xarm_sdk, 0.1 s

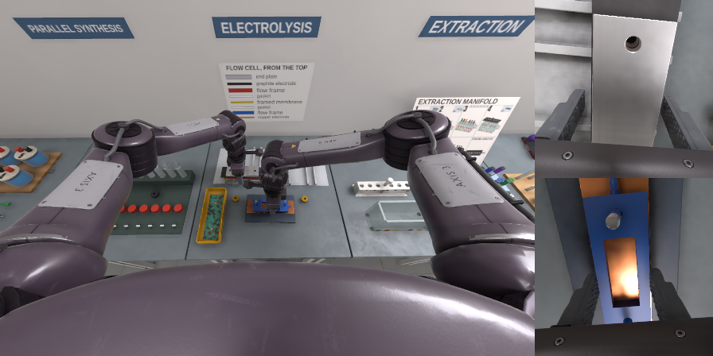R 417 -20 891, 0 0 -100, 100 -2 0, 49. L 572 116 876, 0 0 -100, -100 1 0, 76. Base. Head 0 57. Camera 127 1 1545, 54 0 -84, 0 -100 0
right.set_servo_cartesian([416.6, -20.3, 891.0, -179.9, 0.0, 88.6])
right.set_gripper_position(380)
left.set_servo_cartesian([572.4, 116.4, 876.4, -179.9, -0.2, -90.8])
left.set_gripper_position(588)
base.move(0.0, 0.0, 0.0)
head.move(0.1, 57.3)

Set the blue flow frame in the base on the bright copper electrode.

right.set_servo_cartesian([416.6, -20.2, 891.1, -179.9, 0.0, 88.6])
right.set_gripper_position(329)
left.set_servo_cartesian([572.0, 116.4, 872.4, -179.8, -0.2, -90.8])
base.move(0.0, 0.1, 0.0)
head.move(0.1, 57.1)
